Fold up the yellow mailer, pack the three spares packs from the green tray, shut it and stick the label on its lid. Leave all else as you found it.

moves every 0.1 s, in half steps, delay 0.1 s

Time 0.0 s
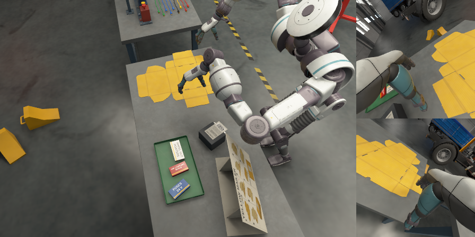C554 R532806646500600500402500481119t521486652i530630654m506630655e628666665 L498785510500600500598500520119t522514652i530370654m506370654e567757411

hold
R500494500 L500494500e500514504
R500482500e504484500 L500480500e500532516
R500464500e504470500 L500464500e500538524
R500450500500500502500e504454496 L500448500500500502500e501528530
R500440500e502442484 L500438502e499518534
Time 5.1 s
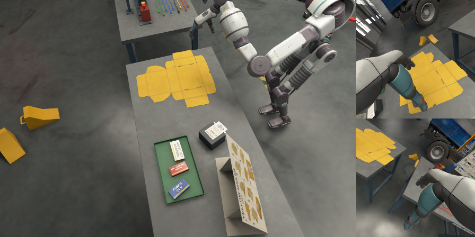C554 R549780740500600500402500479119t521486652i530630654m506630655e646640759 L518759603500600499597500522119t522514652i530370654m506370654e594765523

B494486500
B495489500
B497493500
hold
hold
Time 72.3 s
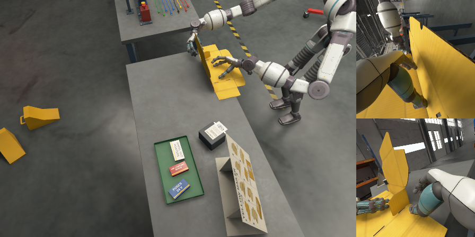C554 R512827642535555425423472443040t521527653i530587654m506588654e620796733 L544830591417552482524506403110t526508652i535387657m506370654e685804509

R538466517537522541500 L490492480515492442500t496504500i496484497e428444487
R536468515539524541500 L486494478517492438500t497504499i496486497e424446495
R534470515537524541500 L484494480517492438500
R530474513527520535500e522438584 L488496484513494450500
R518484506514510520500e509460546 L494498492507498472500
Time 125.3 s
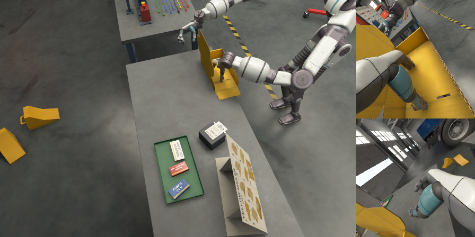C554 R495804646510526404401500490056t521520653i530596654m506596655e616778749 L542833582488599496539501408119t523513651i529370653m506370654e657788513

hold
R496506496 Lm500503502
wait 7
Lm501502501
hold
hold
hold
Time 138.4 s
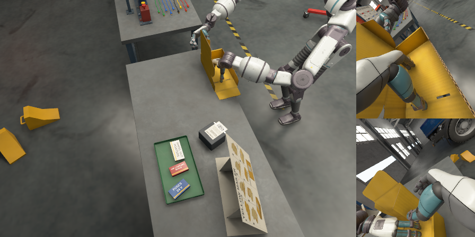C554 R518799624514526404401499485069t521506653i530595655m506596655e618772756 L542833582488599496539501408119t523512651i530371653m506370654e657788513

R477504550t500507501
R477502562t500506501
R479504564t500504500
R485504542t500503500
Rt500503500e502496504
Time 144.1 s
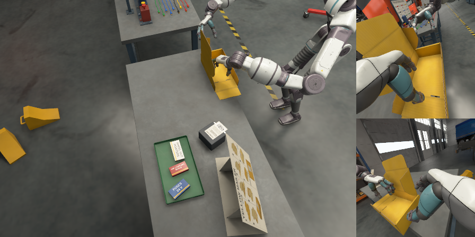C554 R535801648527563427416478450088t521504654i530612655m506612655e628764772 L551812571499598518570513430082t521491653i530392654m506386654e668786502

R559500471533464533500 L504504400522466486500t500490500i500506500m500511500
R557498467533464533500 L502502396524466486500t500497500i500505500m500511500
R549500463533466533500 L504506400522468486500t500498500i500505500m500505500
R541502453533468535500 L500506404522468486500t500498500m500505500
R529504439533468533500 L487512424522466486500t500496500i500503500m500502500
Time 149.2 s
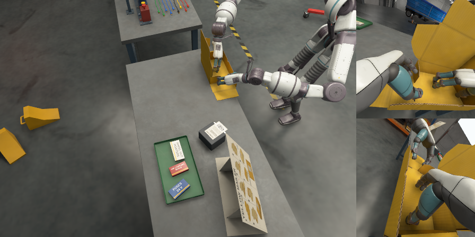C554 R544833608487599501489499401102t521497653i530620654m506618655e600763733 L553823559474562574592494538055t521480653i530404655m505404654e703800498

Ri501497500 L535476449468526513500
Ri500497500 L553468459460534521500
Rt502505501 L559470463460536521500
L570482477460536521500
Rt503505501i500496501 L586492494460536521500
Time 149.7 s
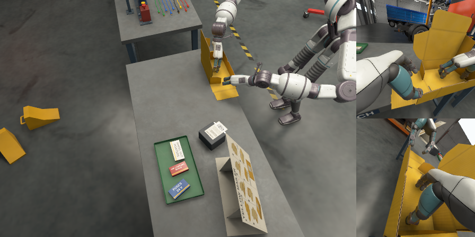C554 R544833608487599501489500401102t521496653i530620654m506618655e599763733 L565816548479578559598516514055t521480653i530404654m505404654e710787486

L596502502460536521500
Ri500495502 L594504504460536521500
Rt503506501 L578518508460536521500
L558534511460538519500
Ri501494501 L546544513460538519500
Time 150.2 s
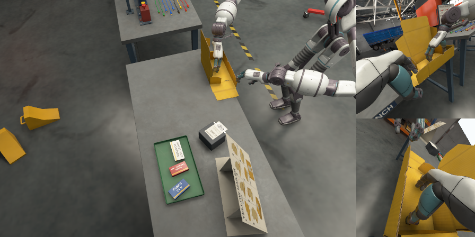C554 R544833608487599501489499401102t521497653i530620655m506618655e600763733 L587818547476591534591533474055t522480653i530404654m505404654e726770476

Rt501504501i500496501m500499500 L536544515464534519500
Rt501507501i500495501m500498500 L511536528476524514500
Rt501511501i500493501m500497500 L479524538490514504500e468532513
Rt501512501i500492501m500497500 L448512519496510500500
L430506493500514498500
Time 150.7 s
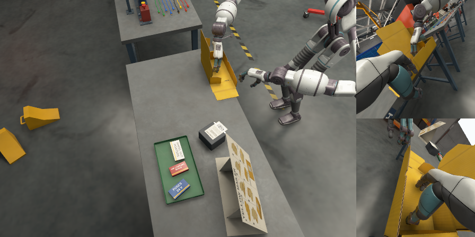C554 R544833608487599501489499401100t520497653i529620654m506616655e600763733 L591826553471594519578535448055t522480653i530404654m505404654e726770476

Rt501509501i500492501m500500499 L422502480500520498500
Rt501507501i500494501m500501500 L418498486500524500500
Rt501506501m500502500 L418500500500528500500
Rt501505501i501496501 L418500514500532500500m500500501
Rt501504501m500502500 L425500531500534498500
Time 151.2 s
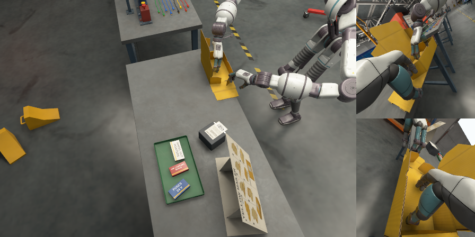C554 R544833608487599501489499401101t520497653i529620654m506616654e600763733 L570826552476594525564535431055t522480653i530404654m506405654e703779483

L435500545500536498500m501499501
Rt501503500i500497500 L453500559500536500500
Rt501506501i500496501 L469500569500534500500
Rt501508501i500495501m500499500 L489502566498528500500m500500499
Rt501506501i500496501 L501502552498522498500e464502517
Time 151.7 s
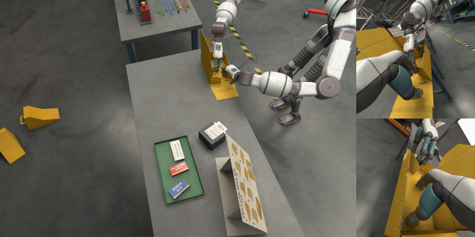C554 R544833608487599501489499401102t520496653i529620654m506617654e600763733 L560825565484594531542535416055t522480653i530405654m506404655e685786493

Rt501505501 L503504528i500498500
Rt501504501 L500504510500504498500
Ri501497500m500501500
Rt501503500
Rt501504501 L496504500500500500500i501499501
hold
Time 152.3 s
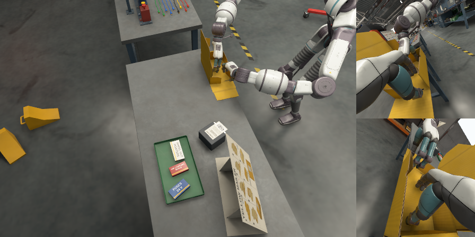C554 R544833608487599501489499401102t520496653i529620654m506617654e600763733 L562825571487594532536534413055t522480653i530404654m506404654e680786495

Rt501503501 L494504484500494500500
L489504458500486500500
Rt501503500 L491504438500476500500i500501499
Rt501504500 L503506430500470500500
L525508432500468500500
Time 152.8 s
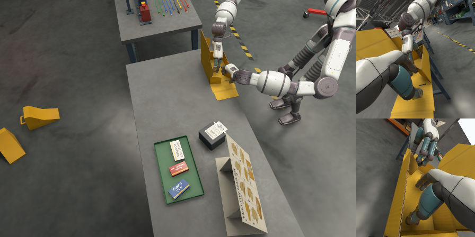C554 R544833608487599501489499401102t520496653i530620654m506617654e600763733 L560825564484594530543534417056t522480653i530403655m506404654e684785493

Rt501503501 L543508437500468500500e589470452
L545504453502462500500
L530496479504454500500
L518492500504450498500e560492483
Ri500498501 L512488508504450500500e552516499
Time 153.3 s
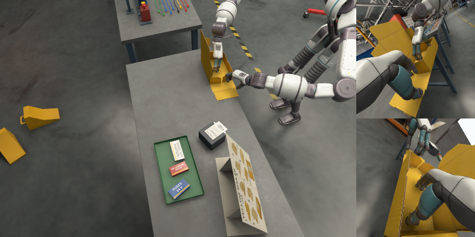C554 R544833608487599501489499401102t520496653i529620654m506617654e600763733 L569825550475594524568535436055t522480653i530404654m506404654e704778482

L512490508506452500500e548536513
L510490508506452500500
Rt501504501i501496501 L510490508504448500500
Rt501506501i501495501m500499500 L508494506508446500500
Rt501507501 L508498502518446502500
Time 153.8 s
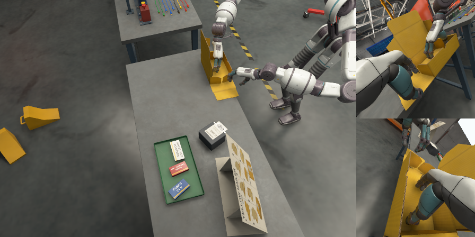C554 R544833608487599501489499401102t520496653i529620654m506617654e600763733 L573821552467593516589537472055t522480653i530404654m506404654e716787486

Rt501509501i500494501m500498500 L506506498526446505500
Rm500499500 L506512496532448507500
Rt501508501 L506516496534448507500
Rt501506501i500495501 L506516496534448507500
Rt501505501m500501500 L506518498534448507500
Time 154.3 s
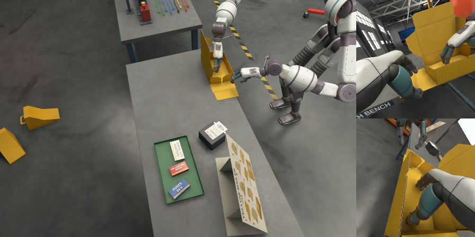C554 R544833608487599501489499401101t520497653i529620654m506616654e600763733 L575821552455587521589540523055t522480653i530404654m506404654e728813508

Rt501504501i501496501 L506516498534448507500
L506516498534448507500
L506516498534448507500
Rt501507501i500495501 L506518500536448507500e503548656
Rt501509501i500493501m500499500 L506518500536448505500e500528608
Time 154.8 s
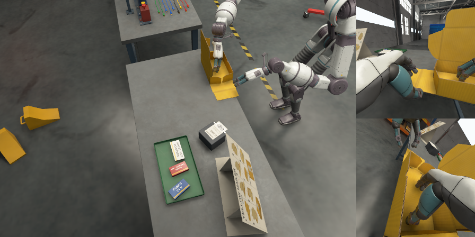C554 R544833608487599501489499401101t520496653i529619655m506617654e600763733 L577822551439576524565531569055t522480653i530404654m506404654e734834547

Rt501510501 L506518500534450505500e495514564
L506518502534450505500e491510540
Rt501508501i500494501 L506518504536450507500e485508528
Rt502507501 L504516502536448507500e476506516
Rt502505501i501495501m500501500 L504518502536448505500e470502505
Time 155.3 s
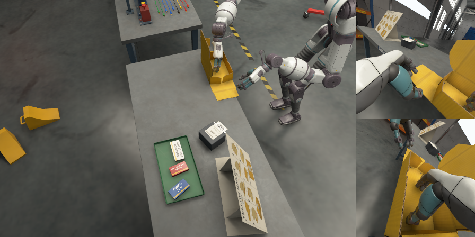C554 R544833608487599501489499401101t520497653i529620654m506616654e600763733 L579825551425564517527507596055t522480653i530404654m506404654e734838563

Ri501496501 L504516502538450505500e462500499
Rt501504500 L502514504538450505500e456500493
Ri500497500m500501500 L504516504536450505500e450498487
Rt501504501 L502514504536450505500e446496483
L502516502538452503500e446500503
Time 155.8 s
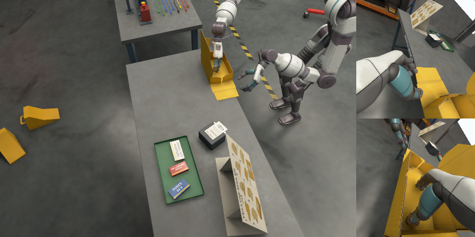C554 R544833608487599501489499401102t520496653i529620654m506617654e600763733 L582827551416554499481472594055t522480653i530404654m506404654e723838562

Rt501503501 L500516502538452503500e447506545
L496522504534454503500e452510579
L480532504526464503500e457506573
Ri501498501 L458548497e459500541
L444546489506494498500e460496511
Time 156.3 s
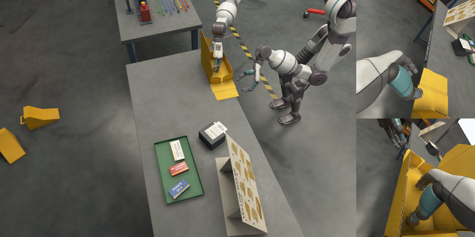C554 R544833608487599501489499401102t520496653i529620654m506617654e600763733 L582831551416552484454448572055t522480653i530404654m506404654e715839573

Rt501502500 L444530489e458494499
L454512491494504496500
L470502495478514494500
L486498498464524491500
L496496498456530491500e525494428
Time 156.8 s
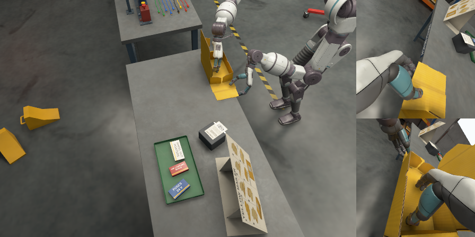C554 R544833608487599501489499401102t520496653i530620654m506617654e600763733 L570836548417553482453452574055t522480653i530404654m506404654e706838572

L496492496450532491500
L494490496448534491500i501503500e531490431
Rm500501500 L490486496448536491500i502504501
L494490500448536489500
L496490502448536489500t497499500
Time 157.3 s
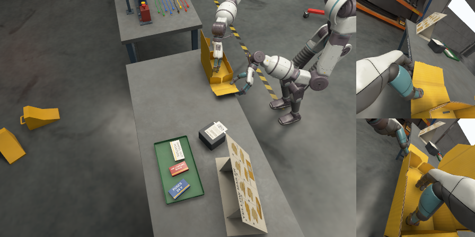C554 R544833608487599501489499401102t520496653i529620654m506617654e600763733 L571833548417553482474492596056t524481653i529404654m506404654e713836555

L496490504448536489500t494498500i501502500e522472410
L494492506448536487500e516466408
L492494508446536485500t491499499e512462412
L490494512448536485500t490500499i501500500e508460416
L490494516448536483500t490501499e504460420
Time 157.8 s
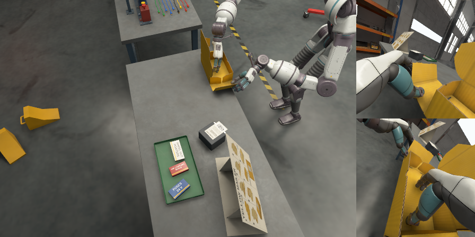C554 R544833608487599501489499401102t520496653i529620654m506618654e600763733 L570829549417553482503536593053t526478653i530406655m506404654e717829535

L488494524452536481500t491502499e497460428
L487494534458534475500t492503500i501500500e487464440
L487494534470526477500t494505500e483472458
L492500522484516486500t497507500i500500499
Lt499507501
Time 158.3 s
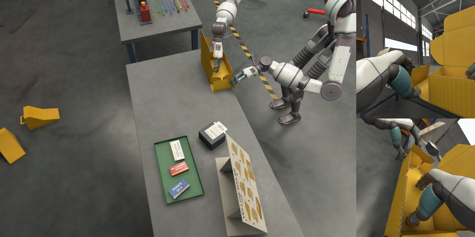C554 R544833608487599500489499401102t520496652i529620654m506618654e600763733 L568826556422561483536565567051t516476652i531404655m506404654e714820518

L498504502t500507501
Lt501507501
Lt502507501
L496508494506496504500t503510500i500498500m500497500
L500512476518486514500t503514500i500494500m500494500
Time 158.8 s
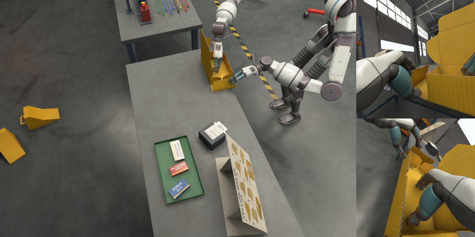C554 R544833608487599500489499401102t520496652i529620654m506618654e600763733 L568826557423561484538565566055t518479653i530404654m506404654e715819518

L505516468530478521500t503518499i500489500m500491500
L507518470536472521500t501516499i500490500e515530548
L506520478540470517500t499514499i500493500e507532556
L508520486542470513500t498512500e505534564
L516518492538472509500t498501500i500503500m500501500e509534564
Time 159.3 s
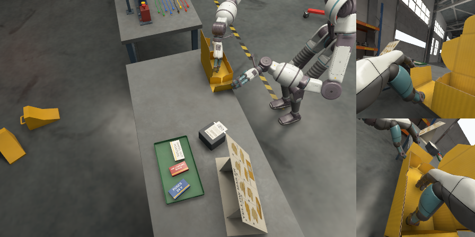C554 R544833608487599500489499401102t520496652i529620654m506618654e600763733 L570827550417554485514546588080t524493653i530390654m506395654e719826529

L528514499532476507500t497489500i500510500m500504500e517528552
L544510503522482504500t498476499i500516500m500507499e531518535
L562506507t500474498i500517499m500507499e550506515
L562506507494500508500t500507500i500495500m500495500e560494489
L542510497474510519500t499516501e561478459
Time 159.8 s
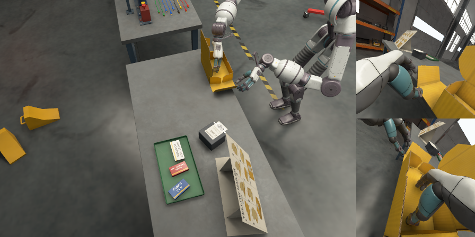C554 R544833608487599500489499401102t520496653i529620654m506618654e600763733 L580829551417553484499528596050t522473652i530406654m506401653e725830536

L522514486459518529500e551466439
L514516480453522533500e539460433
L502526482461522527500t500502500i500499500
L476540486478514518500
L450540487492506508500
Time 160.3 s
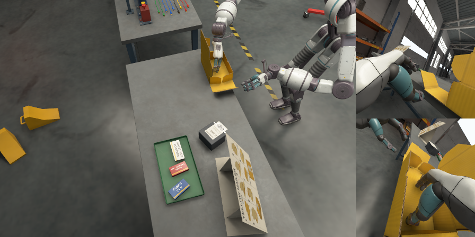C554 R544833608487599501489499401102t520496653i529620654m506618654e600763733 L587831548406529484502555583075t521489653i530395654m506394654e736823524

L436526489
L432506487498502498500
L436496487498506492500e456496487
L446488487494516484500e469476457
L458474489491530472500e488448420
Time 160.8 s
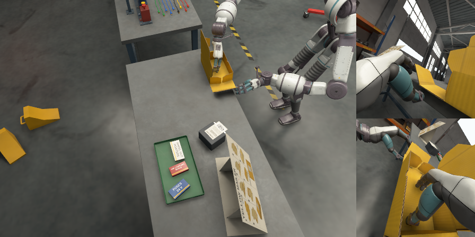C554 R544833608487599500489499401102t520496653i529620654m506618654e600763733 L573835545404526486504559580075t521490653i530395654m506394654e726824525

L470462497479534466500e494434408
L482454510463526469500e490440422
L488456522448518477500e481454442
L487456528442518481500e477458452
L485458532444520483500e473456451
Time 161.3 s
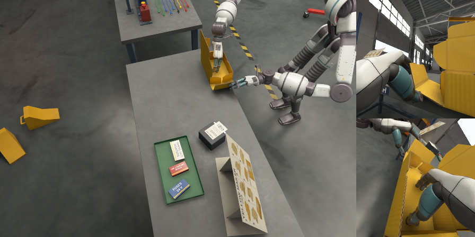C554 R544833608487599500489499401102t520496652i529620654m506618654e600763733 L566825547412547494536575555076t520491653i530395654m506394654e720810505

L483458534446522483500t502498500e469452451
L483460540446524483500e467448451
L481464544448530485500t502497500e467442451
L481470548454538483500t502496500e463434449
L479480550460542477500e457426445
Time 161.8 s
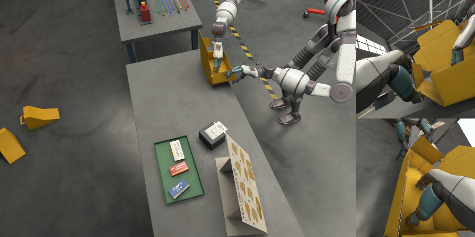C554 R544833608487599500489499401102t520496652i529620654m506618654e600763733 L563815557417554487554584506077t521491653i530395654m506394654e712797493

L477488546467540471500e451424449
L477496536471538465500e451430459
L477500528475534463500e447432467
L480506522479530460500e441430471
L480508516479524460500e432428477
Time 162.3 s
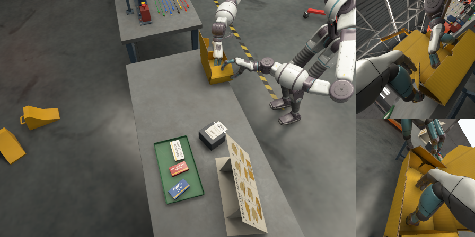C554 R544833608487599500489499401102t520496652i529620654m506618654e600763733 L559814566428569493567566467075t522489653i530395654m506394654e702783485

L478514514477518456500t500499500e422438490
L476518514473512451500i500499501e412458508
L480514512479508462500t499501500e430478515
L490510508488504478500e464492509
hold
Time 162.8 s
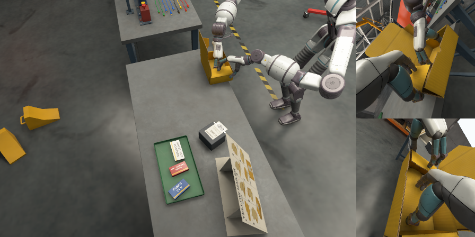C554 R544833608487599500489499401102t520496653i529620654m506618654e600763733 L556817570456588484579529446075t522489653i530393655m506394654e682771485

Li501501500
Lt500501500
Li501502499
L496506500500502498500t500498500i500500499m500502500
L496508500494506492500t500495500i500503500m500505501
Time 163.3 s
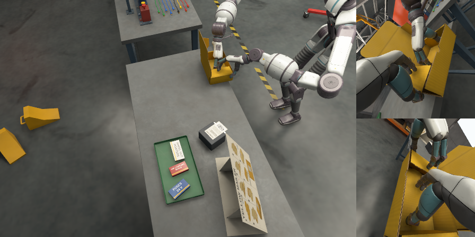C554 R544833608487599501489499401102t520496652i529620654m506618654e600763733 L556817570458589483579528446075t522489653i530394655m506394654e682771485

L494510502488510484500t500495500i500506500
L494512504486510480500t500495500i500506500m500505500
L494514506486512480500t500501500m500505500
L496516504486512480500t500501500i501505500m500505500
L494516502488512480500i501505500m500505500
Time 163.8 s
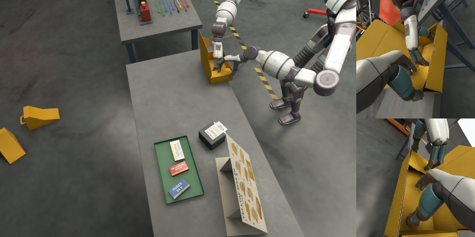C554 R544833608487599501489499401102t520496653i529620654m506618654e600763733 L556818571467592478577513437067t521486653i529396654m506401654e675766486

L496520502488512478500i500505500m500505500
L496522502488512478500i500505500m500505500
L496522500490512480500i500505500m500505500
L494520498492514480500i500505500m500505500
L494520498496514480500i500505500m501500500
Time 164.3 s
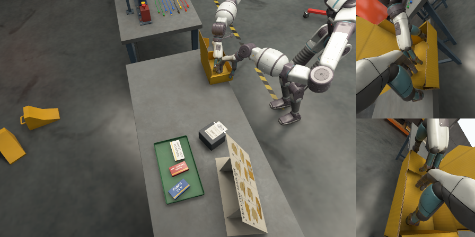C554 R544833608487599501489499401102t520496653i529620654m506618654e600763733 L556821571478594472570495429061t521486653i530404654m505405654e667761488

L492516496498514482500i500504500
L494518494498514482500i500504500
L494516496500514484500i500504500
L492516496504508486500i500504500
L492518492506502490500i500504500
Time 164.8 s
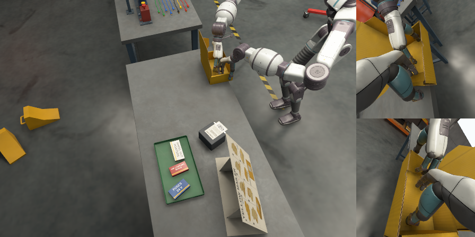C554 R544833608487599501489499401102t520496653i529620654m506618654e600763733 L556825571488596473559485421058t522486653i530411654m506404654e661758491

L490516490506498492500i500504500
L490516490506496494500i500504500
L490516492508494494500t500497500i500499500
L490516492508490496500t500492500i500501500m500502500
L490514490510486498500t500491500i500502500e508504496
